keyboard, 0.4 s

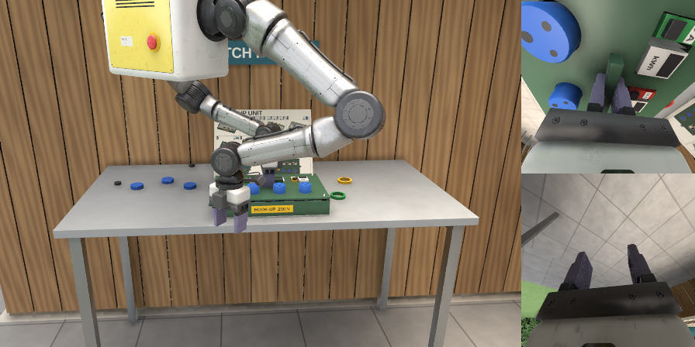R -77 480 994, -1 100 -1, 79 0 -61, 58. L 29 532 1435, 0 100 -1, -7 1 100, 14. Base. Camera 614, 0 33 94, 100 0 0

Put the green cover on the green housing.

L> f8 z18
